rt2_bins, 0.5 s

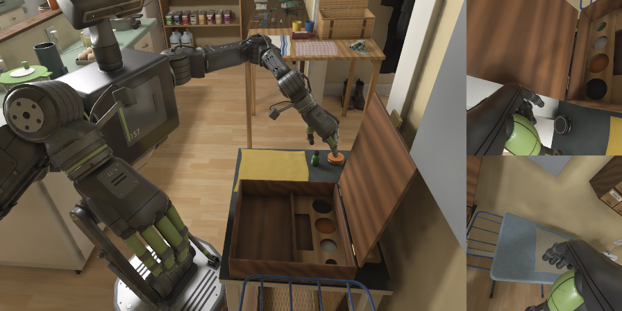R 453 -339 394, 0 0 -100, 100 0 0, 79, tips 15 0 124, 21 93 125, 4 95 125, -12 93 122, -28 95 107. L 527 292 172, 12 27 -96, -94 35 -2, 51, tips 15 -1 125, 15 -92 126, 6 -43 74, -10 -40 66, -21 -39 60. Base. Camera 714 -523 761, -43 67 -60, 86 50 -5

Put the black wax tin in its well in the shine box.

0 128 128 128 128 128 128 90 128 134 128 128 123 128 128 122 129 128 124 128 128 124 129 179 170 68 152 125 100 119 128 128 128 128 128 128 128 128 128 128 128 128 128 128 128 128 128 128
